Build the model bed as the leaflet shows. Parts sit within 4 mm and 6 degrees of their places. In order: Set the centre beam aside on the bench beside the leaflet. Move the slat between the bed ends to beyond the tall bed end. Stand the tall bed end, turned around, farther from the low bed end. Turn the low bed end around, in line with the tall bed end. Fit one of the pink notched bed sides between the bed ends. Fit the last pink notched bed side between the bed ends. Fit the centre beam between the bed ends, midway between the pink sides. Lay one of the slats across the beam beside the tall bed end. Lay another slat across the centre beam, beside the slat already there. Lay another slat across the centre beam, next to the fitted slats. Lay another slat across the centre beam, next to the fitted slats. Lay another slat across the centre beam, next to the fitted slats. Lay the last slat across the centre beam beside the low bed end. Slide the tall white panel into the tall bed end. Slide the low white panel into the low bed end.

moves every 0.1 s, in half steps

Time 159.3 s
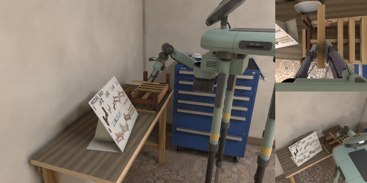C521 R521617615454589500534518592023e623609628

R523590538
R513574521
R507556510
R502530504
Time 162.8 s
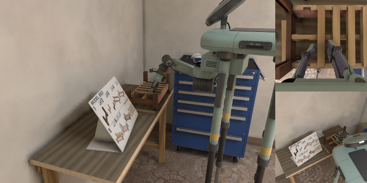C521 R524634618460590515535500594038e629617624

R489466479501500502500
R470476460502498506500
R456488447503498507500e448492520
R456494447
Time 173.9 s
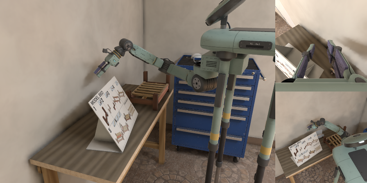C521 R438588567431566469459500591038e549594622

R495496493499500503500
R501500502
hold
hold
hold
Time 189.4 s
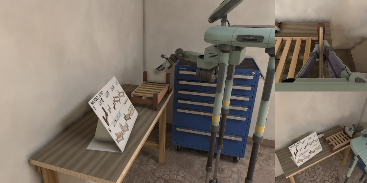C521 R536620684429565527535499594008e668601663

hold
R500500500499500498515
hold
R500500500500500500500
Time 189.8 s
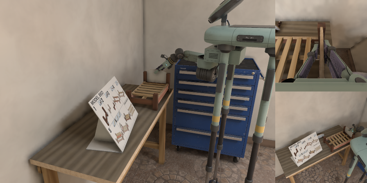C521 R536620684429565527535499594019e667601664

hold
hold
hold
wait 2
Re503480497
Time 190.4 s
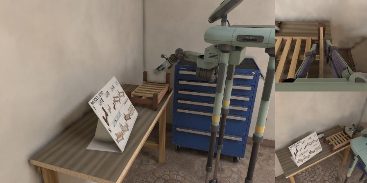C521 R536620684429565527535499594023e668601663

Re510448493
Re512426488
Re510420487
R500500500e506418484
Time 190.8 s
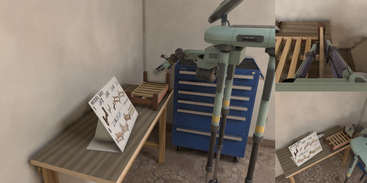C521 R536620684429565527535499594023e669588661

Re501416482
Re498418479
Re493418479
Re491430480
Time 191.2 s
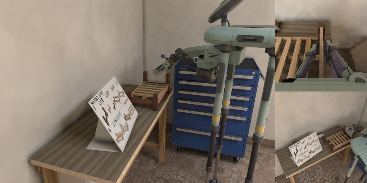C521 R536620684429565527535499594023e669571657

hold
hold
hold
R507480497e510506493
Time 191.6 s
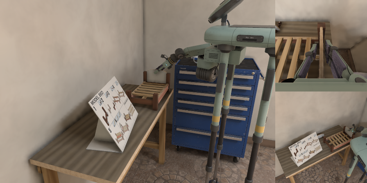C521 R536620684429565527535499594023e668566656

R515460494500500500510e519516490
R518446492e523508484
R518442492500498500500
R508444488499494498500
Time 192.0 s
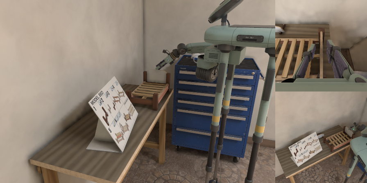C521 R540610683429565527535499594034e673567653

R493452483499488498500
R468470475499478498500
R446488471498472496500
R428504463498466494500
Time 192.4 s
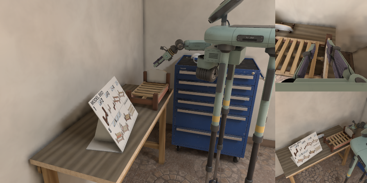C521 R534603678427567517522499598033e668568657

R419514458499462494500
R418520450500462496500
R417518442500462496500
R421516436500462496500
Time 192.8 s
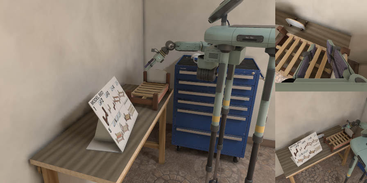C521 R517607668429570497495499600033e651572670

R421514431500462496500
R421514427500462496500
R420514425502462495500
R420518423502462495500
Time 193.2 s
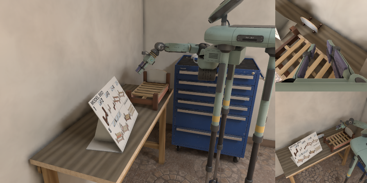C521 R500609653435573477467500594033e629576678

R419522428502464495500
R419526432504462494500
R421526436504462494500
R424528439506464493500
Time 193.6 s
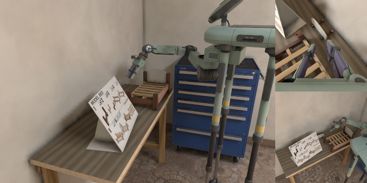C521 R482615637449577461440500580033e604580681

R424530439506464493500
R426528442508464494500
R428528444508464494500
R431528445508464494500
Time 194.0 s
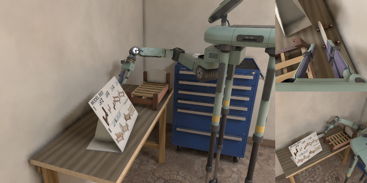C521 R466621624465581454421500561033e578583675

R433530446508464494500
R434532447509464496500
R438532450509466496500
R453532461508476499500
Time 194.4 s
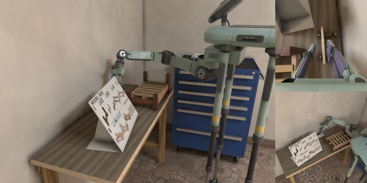C521 R453628614480585451408501539033e555587662

R472528475504486500500
R488518488503494501500
hold
hold
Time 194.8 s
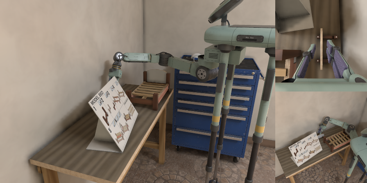C521 R451631611482586452406500535033e550588657

R498498501500500500500
hold
R500500500
R500502500
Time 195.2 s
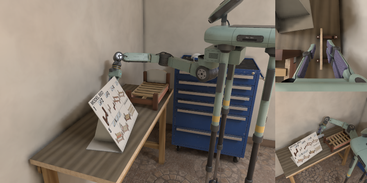C521 R451631611482586452406500534033e550588657

R499516498
R497532493
R496542491
R496542491
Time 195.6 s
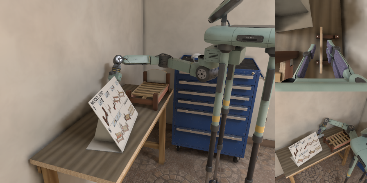C521 R450638610482586452406500534033e549591657

R496542491
R496540491
R497536493
R498530494
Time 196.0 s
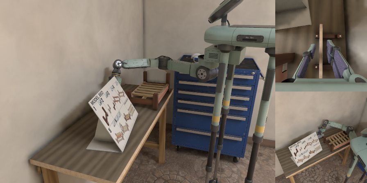C521 R449646608482586452406500534033e549595656

R498518496
R499506498
hold
R500500500500500500467
hold
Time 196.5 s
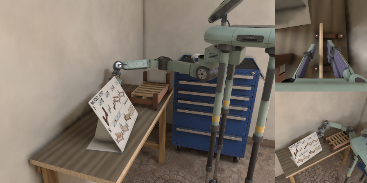C521 R449647608482586452406500534033e548596656

R500500500
hold
hold
hold
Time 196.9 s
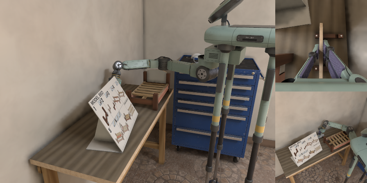C521 R449647608482586452406500534010e548596656

hold
hold
hold
hold
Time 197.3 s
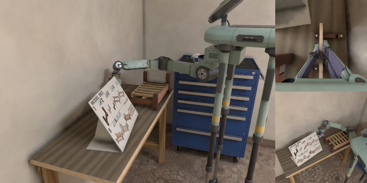C521 R449647608482586452406500534008e548596656

hold
hold
R500482500
R502464499
R504446500500504500500
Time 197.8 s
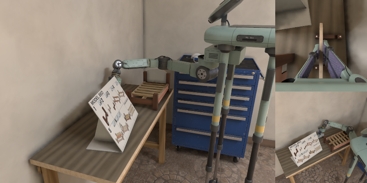C521 R449644608482586452406500534008e548595656

R513436499499510498500
R523424497499522498500
R534416494498532496500
R543420493498538496500
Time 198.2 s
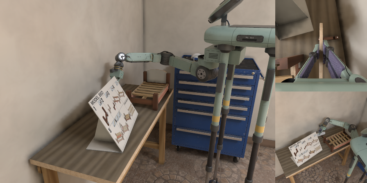C521 R454629607476586455412501548008e554585661

R543432493496538495500e552434526
R544444492496538495500e551440522
R546452491495538493500e551444518
R546460491493538494500
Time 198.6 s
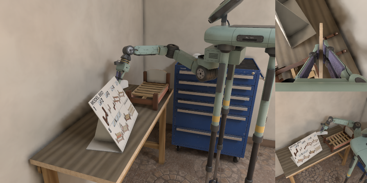C521 R463616606467586461429505570008e565573666

R546468491493538494500
R549478492493538494500e549462512
R549486492492536492500e541486515
R549490492491538493500e535510522
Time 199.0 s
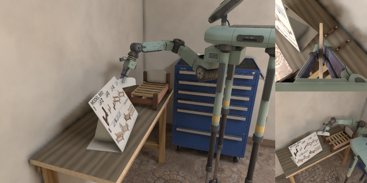C521 R472612604461586466448510585008e576565669

R547492493491538495500e535510520
R546494491491538495500e534510518
R546494491491538495500e533498512
R546498491492538497500e533494510
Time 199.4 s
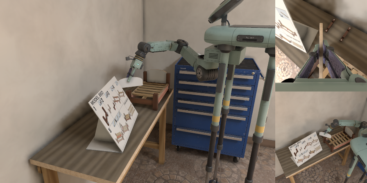C521 R482610602455585472473517595008e583566672

R547500493492536497500e528500510
R546500491493538499500e529494507
R545502494493538499500e522498506
R546504491493538499500e518502506
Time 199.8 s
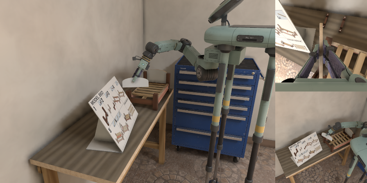C521 R492610601449584482503523597008e589565674

R546506491493538499500e517496504
R543512493494536501500e510498502
R537516495496532500500e500508504
R527524497497524499500e495512504
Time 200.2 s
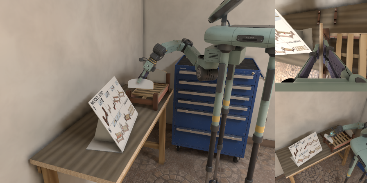C521 R501611599445583491525527593008e591566675

R516528497497516499500
R508520499
R504508498
hold
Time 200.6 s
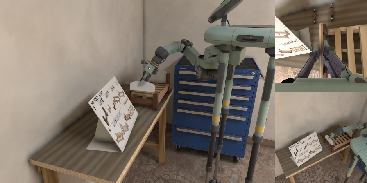C521 R504616599445583495534528590008e591567675

hold
R500506500
R499512503
R499514503502498499500
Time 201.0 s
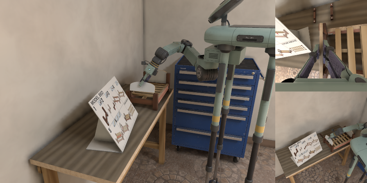C521 R504618599445584495534528590008e591568675

R498510501
R498506501500500500500
R496502502
R498502501501500502500
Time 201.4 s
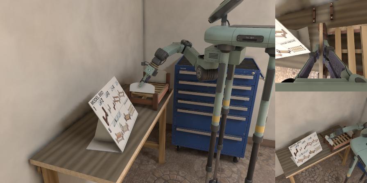C521 R503619599445584495534528590008e591568675

R500504500502500504500
R503502501503500503500
R503502501506500499500
R498502494517500493500e461484484
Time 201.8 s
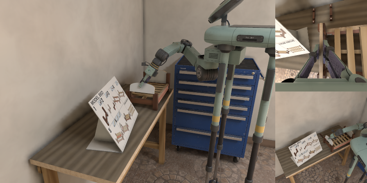C521 R504619599445583498534525591008e590567675

R495506489528500490500e428482470
R493510483534500488500e409486460
R496518484532500489500e414494461
R498526490520500491500e440504471
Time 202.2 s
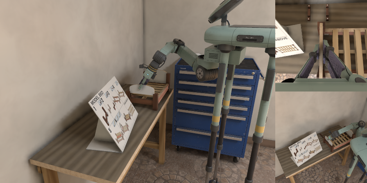C521 R502622596452586517535501594008e574565668

R498536496
R500538500
R500534500
R500524500
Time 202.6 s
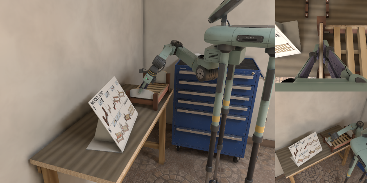C521 R502629596452586518535500594008e570567667

R500516500
R500508500
hold
hold
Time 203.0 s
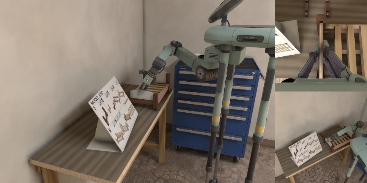C521 R502631596452586518535500594008e570568667

R500502500500500500515
hold
hold
hold
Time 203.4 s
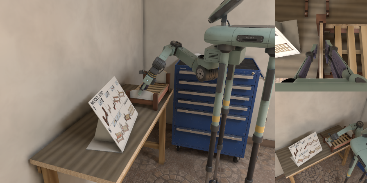C521 R502631596452586518535500594023e570568667

hold
hold
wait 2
R504480498
R509458496
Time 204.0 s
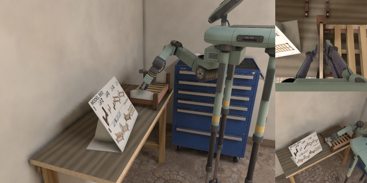C521 R503628596452586518535500594023e570568667

R516444496e508486499
R520438496e502508504
R536442498e510508509
R556446500e524494510
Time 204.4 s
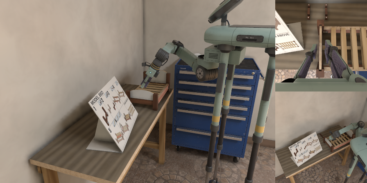C521 R509616595452586518535500594023e572567668

R574442501e539478510
R581434501e543474508
R578430500e540474507
R572434500e538474503
